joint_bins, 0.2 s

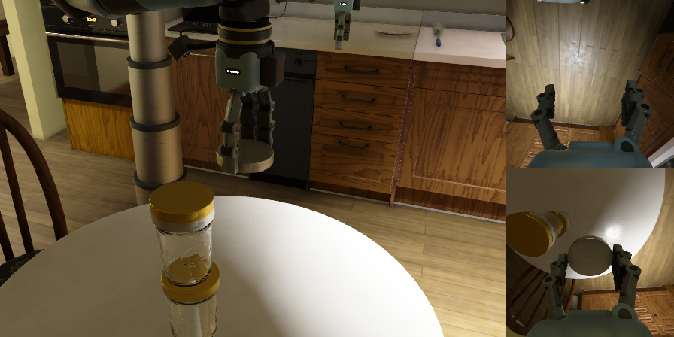R joints 24 54 67 48 -100 -9, 423 -642 242, -1 0 -100, 17 99 0, 73. L joints 26 0 88 0 -114 0, 501 241 187, 0 0 -100, 0 100 0, 104. Torso joints 556. Camera 560 -1207 527, -19 86 -47, 98 22 1

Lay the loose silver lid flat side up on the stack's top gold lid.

126 145 115 142 134 115 166 128 128 128 128 128 128 255 128
